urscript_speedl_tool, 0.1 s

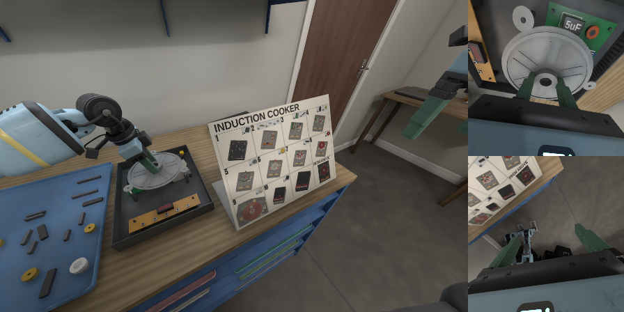R 380 149 249, 0 100 0, 99 0 13, 110. L -264 355 369, 23 97 12, -46 0 89, 42. Base. Camera 1304, 0 65 76, 100 0 0

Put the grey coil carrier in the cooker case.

speedl(in_tool([0.000, 0.000, 0.000, 0.00, 0.00, 0.00]), a=5) # right
rq_move(0) # right
speedl(in_tool([-0.001, 0.001, 0.010, 0.04, 0.12, -0.01]), a=5) # left
rq_move(181) # left
set_base([0.000, 0.000, 0.00])
